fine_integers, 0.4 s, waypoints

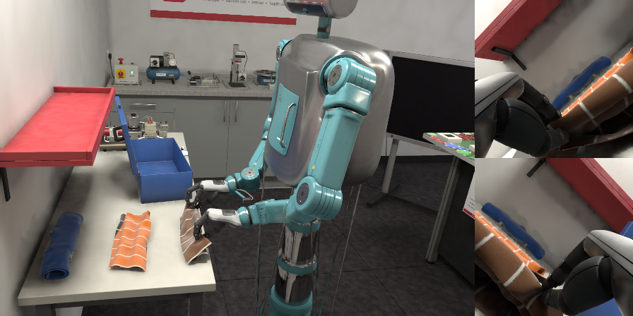R 375 -85 62, 62 2 -79, 79 2 62, 6, tips 10 39 123, 17 51 126, 5 69 123. L 375 102 61, 61 -3 -79, -79 3 -61, 0, tips 15 -39 124, 21 -53 125, 5 -53 125. Base. Camera 512 1192 768, -20 -91 -37, -98 19 6
37457,-8498,6231,18168,18701,6500,571,1044,3940,12338,1713,5130,12552,469,6892,12328,37483,10246,6129,-18068,18890,-6454,0,1464,-3938,12356,2076,-5317,12520,454,-5289,12518,0,0,0

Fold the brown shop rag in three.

37301,-8537,5495,18059,18620,6557,0,1710,5673,11648,1931,3551,11992,468,6899,12324,37221,10283,5396,-17988,18797,-6578,0,1691,-5557,11746,2052,-4179,12100,481,-4741,12279,5,2,0
